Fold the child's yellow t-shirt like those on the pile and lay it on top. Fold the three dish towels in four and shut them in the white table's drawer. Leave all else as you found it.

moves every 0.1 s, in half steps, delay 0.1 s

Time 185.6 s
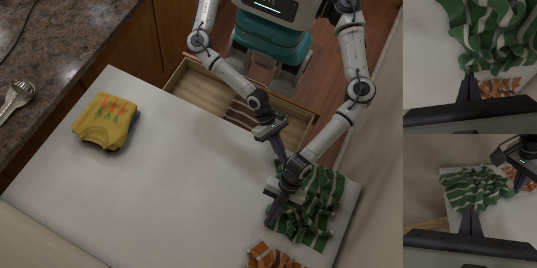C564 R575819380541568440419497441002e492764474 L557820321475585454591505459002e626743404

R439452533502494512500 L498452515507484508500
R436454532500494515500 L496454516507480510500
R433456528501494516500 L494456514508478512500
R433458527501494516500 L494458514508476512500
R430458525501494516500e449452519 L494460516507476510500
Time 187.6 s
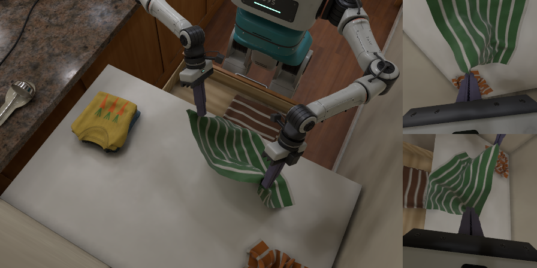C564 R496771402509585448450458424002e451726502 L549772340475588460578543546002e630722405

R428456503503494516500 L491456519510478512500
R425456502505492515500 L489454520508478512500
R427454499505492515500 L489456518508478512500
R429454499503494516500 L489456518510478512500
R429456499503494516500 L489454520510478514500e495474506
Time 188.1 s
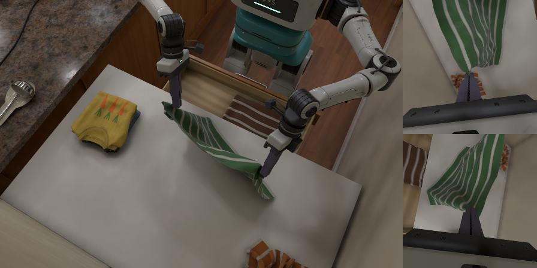C564 R476759403501587451462455419002e451720504 L546759345473588462560546565002e629717406

R426454497503494516500 L489454520510476512500
R427454495503492516500 L487454521510476512500
R431456494503492516500 L489456518510478512500
R446466493502496514500 L491466513507484510500
R463478496501498510500 L496478507504490505500
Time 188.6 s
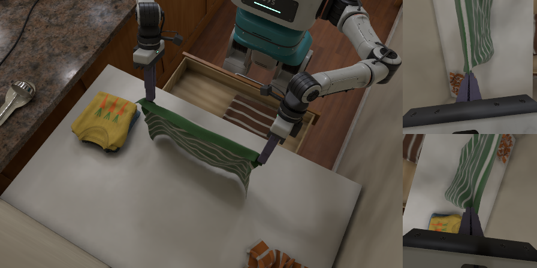C564 R456746402492588453474453416002e453714503 L543747351470589464539545580002e626711407

R481490499 L499490502
L500496500500498500500
hold
L502500499500500500500
hold
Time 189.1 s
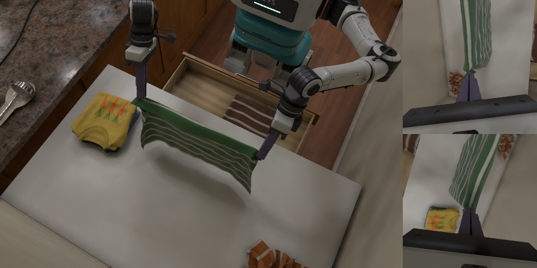C564 R453744402490588454477452415002e453713503 L542745351470589464535545582002e626710407

hold
hold
hold
hold
hold
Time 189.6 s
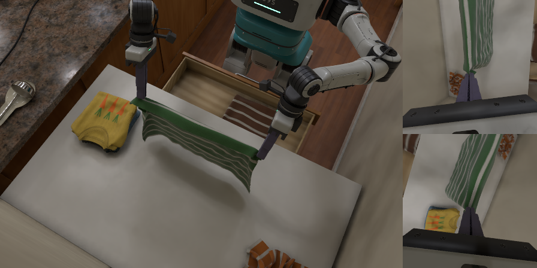C564 R453744402490588453477452415002e453713503 L542745352470589465536545582002e626710407

hold
hold
hold
hold
hold
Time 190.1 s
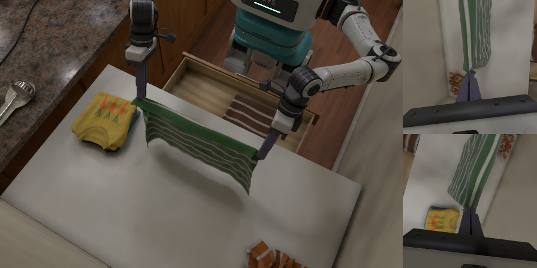C564 R453744402490588453477452415002e453713503 L542745351470589465536545582002e626710407

hold
hold
hold
hold
hold
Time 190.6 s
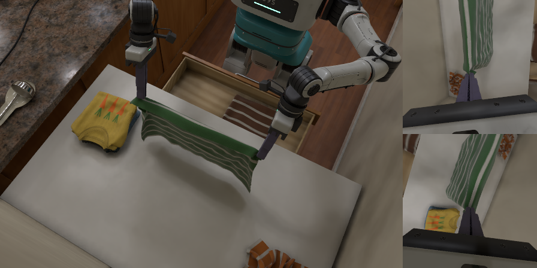C564 R453744402490588453477452415002e453713503 L542745351470589465536545582002e626711407

hold
hold
hold
hold
hold
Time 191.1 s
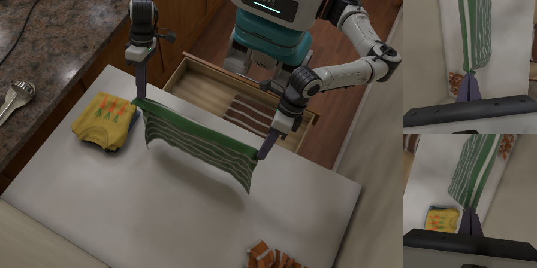C564 R453744402490588453477452415002e453713503 L542745351470589465536545582002e626711407

hold
hold
hold
hold
hold
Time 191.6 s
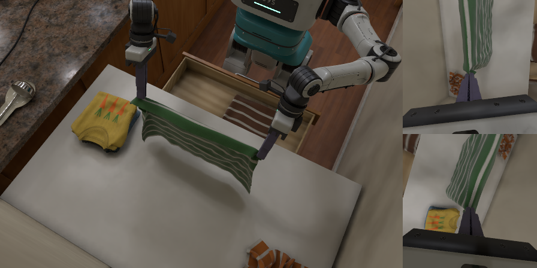C564 R453744402490588453477452415002e453713503 L542745351470589465536545582002e626711407

hold
hold
hold
hold
hold
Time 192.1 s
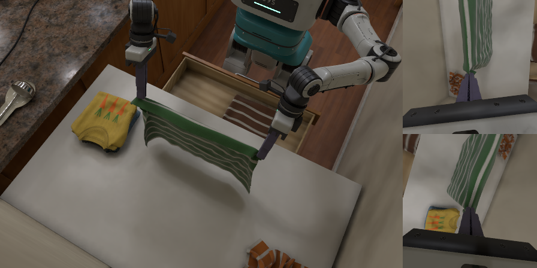C564 R453744402490588453477452415002e453713503 L542745351470589465536545582002e626711407

hold
hold
hold
hold
hold
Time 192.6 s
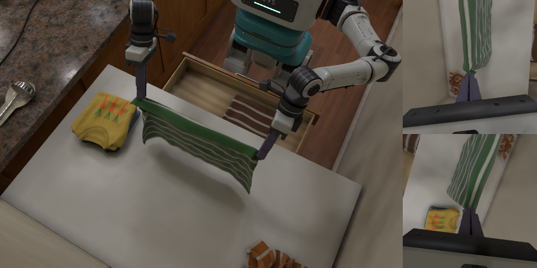C564 R453744402490588453477452415002e453713503 L542745351470589465536545582002e626711407

hold
hold
hold
hold
hold
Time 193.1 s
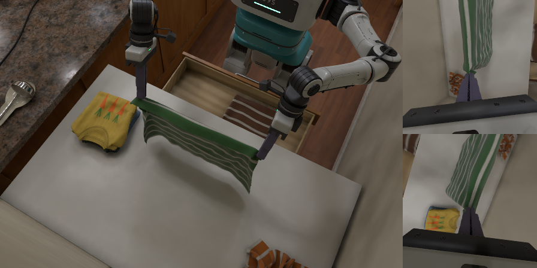C564 R453744402490588453477452415002e453713503 L542745351470589465536545582002e626711407

hold
hold
hold
hold
hold
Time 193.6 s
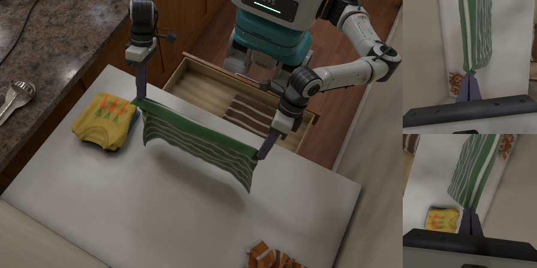C564 R453744402490588453477452415002e453713503 L542745351470589465536545582002e626711407

R503514503500502500500 L504508505
R507528508502504501500 L505518511
R511540515502506501500e489508514 L509526516
R515546523502506499500e485512519 L513532523502500499500
R516546526504504499500e485516519 L515534529504500499500
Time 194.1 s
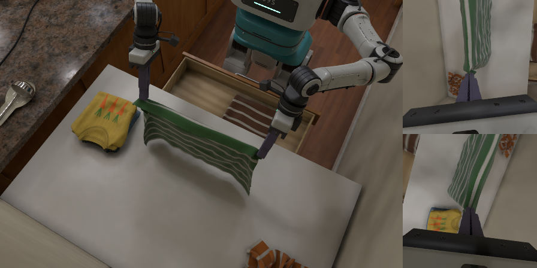C564 R455751404488588455474453416002e451716506 L544749354470588464536545582002e631713407

R517546530508504498500e488514516 L516536531505500496500
R519542534509502495500 L521536533507500496500
R520538538509500495500 L522536537509500495500
R522538539509500495500 L522536539509500495500
R521536542509500495500 L522538539509500495500
